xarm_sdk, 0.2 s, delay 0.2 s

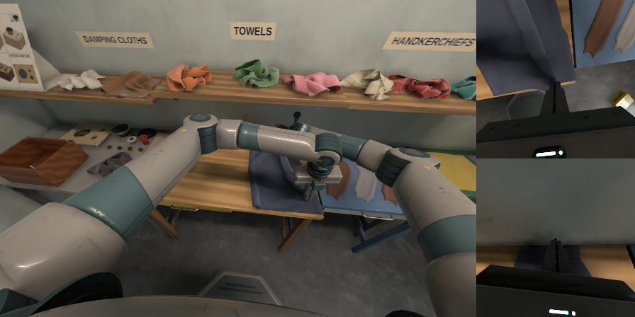R 889 -147 845, 75 23 -62, 0 -94 -34, 4. L 463 -229 889, 5 -15 -99, 0 -99 15, 3. Base. Camera 136 6 1434, 67 7 -74, 10 -100 0
right.set_servo_cartesian([889.3, -146.6, 844.8, -150.9, -44.8, -21.4])
right.set_gripper_position(23)
left.set_servo_cartesian([462.5, -229.0, 888.9, 171.2, -3.1, 0.5])
left.set_gripper_position(17)
base.move(0.0, 0.0, 0.0)

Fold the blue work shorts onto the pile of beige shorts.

right.set_servo_cartesian([891.0, -164.8, 830.1, -147.2, -42.0, -23.2])
right.set_gripper_position(4)
left.set_servo_cartesian([461.2, -266.7, 847.5, 168.9, -0.7, 0.4])
left.set_gripper_position(8)
base.move(-0.1, 0.1, 0.0)
